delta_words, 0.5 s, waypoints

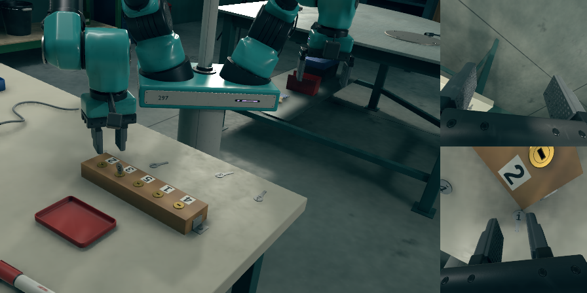R -179 407 761, 1 100 -1, -87 0 -49, 34. L 277 282 970, 0 100 0, 100 0 -7, 94. Camera 1289, 5 45 89, 99 -12 0

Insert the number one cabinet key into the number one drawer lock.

R left 4 down 16 near 10 ccw 1 close 7
